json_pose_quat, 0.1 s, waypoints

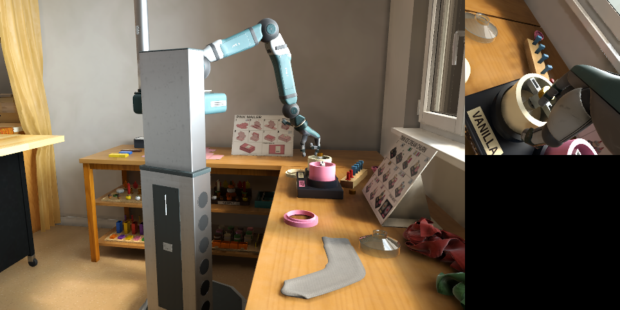R 462 -354 907, 1 0 -100, 73 -69 0, 29, tips 15 14 125, 15 72 125, 6 43 74. Base. Camera -1167 -914 1224, 84 51 -19, 52 -86 -1
{"arm": {"position": [0.462, -0.354, 0.907], "rotation": [0.001, 0.918, 0.396, 0.003], "gripper": 0.029, "thumb": [0.015, 0.014, 0.125], "index": [0.015, 0.072, 0.125], "middle": [0.006, 0.043, 0.074]}, "base": [0.000, 0.000, 0.000]}

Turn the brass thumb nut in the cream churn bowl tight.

{"arm": {"position": [0.484, -0.357, 0.906], "rotation": [-0.001, 0.914, 0.406, 0.001], "gripper": 0.032, "thumb": [0.015, 0.014, 0.124], "index": [0.016, 0.080, 0.125]}, "base": [0.000, 0.000, 0.001]}
